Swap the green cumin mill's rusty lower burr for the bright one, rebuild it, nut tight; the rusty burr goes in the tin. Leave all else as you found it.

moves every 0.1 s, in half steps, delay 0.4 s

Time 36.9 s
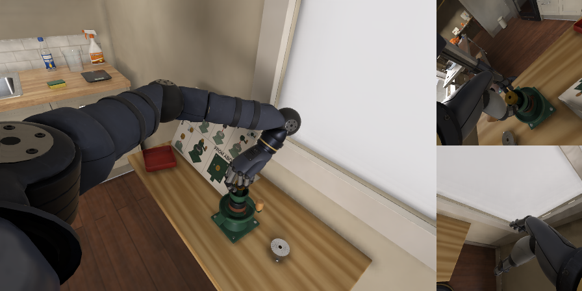C535 R583527281500600500594500535096t515488623i521606624m504606625r487607622l472604602e567510197 L523619368500600500589500546031t515476624i524430625m506430625r490460566l478461559e472555367

Lt500495499i500501500m500502499
Lt501487497i499502499m500504498r500500498l501499498
Lt501485496i499504498m500506498r500500497
Lt501489498r500500497l501499497
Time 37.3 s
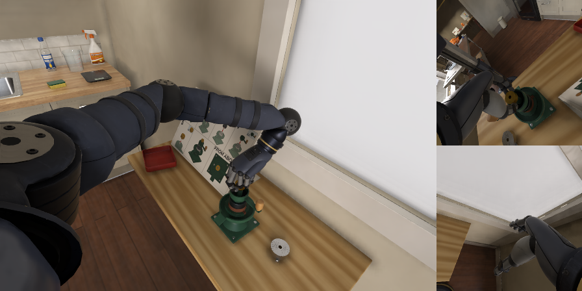C535 R583527280500600500594500535096t515488623i521606624m504606625r487607622l472604602e567510197 L523619368500600500589500546027t515476624i524434625m506434626r490460566l478461559e472555367

L500498500500488500500r500500497
L500498500500454500500r500500497l500500498
L500500500500420500500r500500497l500500498
L500500500500400500500e453494508
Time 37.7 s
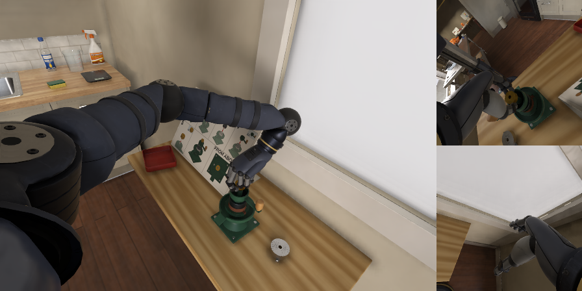C535 R584527281500600500594500535096t515488623i521606624m504606625r487607622l472604602e567510197 L523619368500600500589500546024t515474624i524434625m506434625r490460563l479460557e472555367

L498500500500392500500t501489497r500499497l500499498
L498500500500390498500t502488497i499505499l500499498
L500500498500390498500t502486497i499506499m499507498r500499498l500499498
L500500498500390498500t502485496i499507498m499508497r500499498l500499498
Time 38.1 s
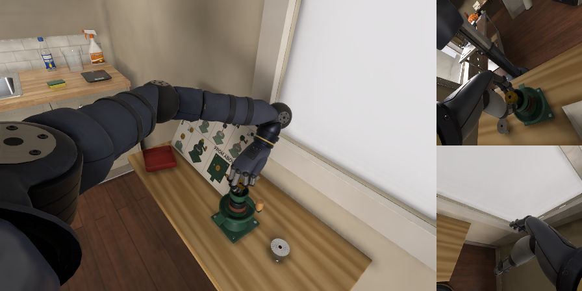C535 R583527281500600500594500535096t515488623i521606624m504606625r487607622l472604602e567509197 L523619368499600500554500584024t515474624i524434625m507434625r490460560l479460554e467555368

L500500500500392498500
L500500500500392500500r500499499
L500500500500394500500r499499499
L500500498502406498500
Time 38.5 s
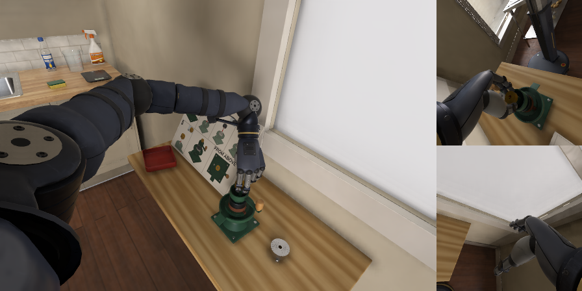C535 R583527281500600500594500535096t515488623i521606624m504606625r487607622l472604602e567510197 L523619368499600500484500599024t515474624i524434625m506434625r490459557l478459552e454554370

L500500500502418498500
L500500500500426498500
L500500500500436500500
L500500500500442500500
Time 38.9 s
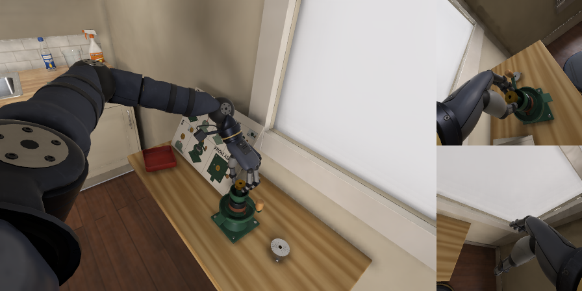C535 R583527280500600500594500535096t515488623i521606624m504606625r487607622l472604602e567510197 L523619368499600500414499551024t515473624i524434625m506435625r490458556l478458551e432545368

L500500500500444500500
L500500500500442500500
L500500500500440500500
L502500500500438500500
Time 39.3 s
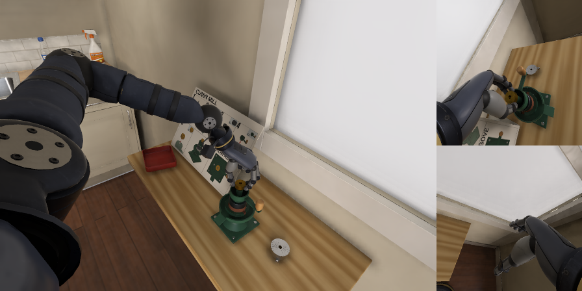C535 R583527280500600500594500535096t515488623i521606624m504606625r487607622l472604602e567509197 L523619368499600500400499504024t515473624i524434625m506435625r490458556l478458551e426540366

L502500500500436500500
L500500500502424500500
L502500500502406500500
L502500502500394500500e573542519
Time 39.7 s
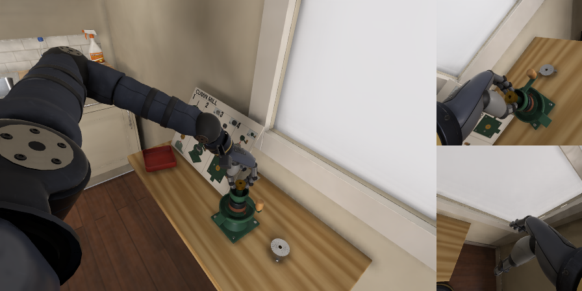C535 R583527280500600500594500535096t515488623i521606624m504606625r487607622l472604602e567509197 L523619368499600500408499461024t515473624i524434625m506435625r490458556l478458551e426541366

L502500502500390500500
L502500502502390502500
L500500502500390502500
L500498500500422502500
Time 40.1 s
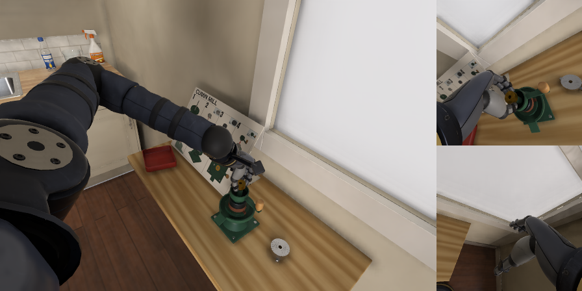C535 R583527280500600500594500535096t515488623i521606624m504606625r487607622l472604602e567510197 L523619368500600499452499412024t515473624i524434625m506435625r490458556l478458551e436547369

L500498500500466502500
hold
hold
L500500500500508500500t502488497i499505499m501505499r500499500
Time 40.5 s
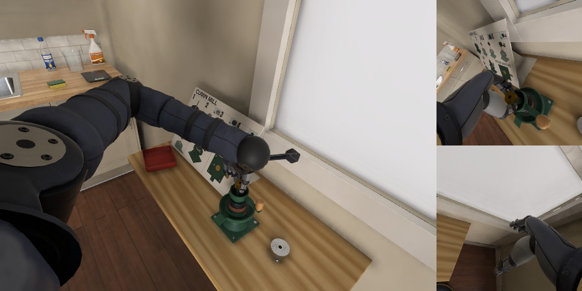C535 R584527280500600500594500535096t515488623i521606624m504606625r487607622l472604602e567510197 L523619368500600500523500403024t514474624i524435625m506435625r490458556l478458551e454556369

L500500500500520500500t501495499i499502500m500502500
L500500500500542500500t499500500i500499500m499500500r500501500
L500500502500564500500t499502500i500499500m500498500r500501500
L498500500498586500500t499503500i500497500m500497500
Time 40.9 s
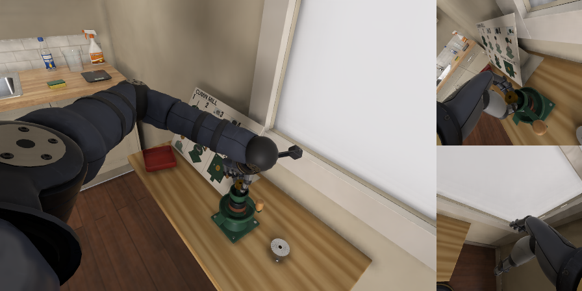C535 R583527280500600500594500535096t515488623i521606624m504606625r487607622l472604602e567510197 L523619368500600500524500403024t515474624i524435625m506435625r490457556l478458551e454556369

L498500498498602500500t500503500i500496500m500496500
L498500498500610500500
L498500498500608500500i500498500m500497500r500500503l500502504
L498498498498594498500i500498500m501498500r500501504l500501503
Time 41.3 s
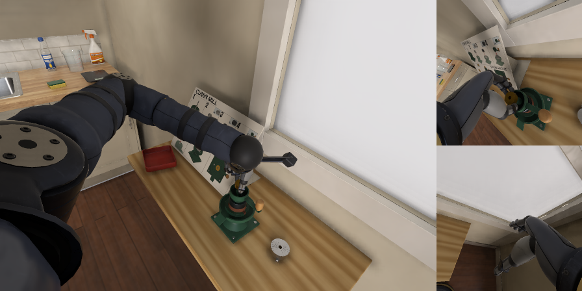C535 R584527281500600500594500535096t515488623i521606624m504606625r487607622l472604602e567510197 L523619369500600500479500402029t514476624i524433625m506433625r490458556l478458551e443551369

L500498500498576498500r500501507l501502505
L500500500498568498500l501500503
L502500500498564498500m500499500r500501504l500500503
L500500502500558498500r500500502l500500502
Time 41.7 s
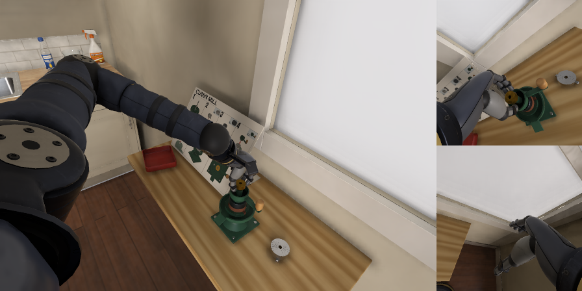C535 R583527280500600500594500535096t515488623i521606624m504606625r487607622l472604602e567510197 L523619368499600500416499445034t515478624i524429625m506429625r490459559l478460554e428542366

L500500502500556498500r500500502
L500498502500558500500l501500501
L500500500500562500500l501500501
L502500498500566500500
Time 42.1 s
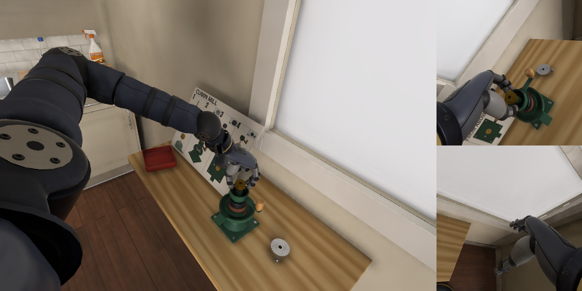C535 R583527281500600500594500535096t515488623i521606624m504606625r487607622l472604602e567510197 L523619368499600500401499490036t515479624i524428625m506428625r490460564l478460558e425540366

L502498498500568500500
L502498498498580500500
L500500500498598500500e567530516
L500500500500608500500
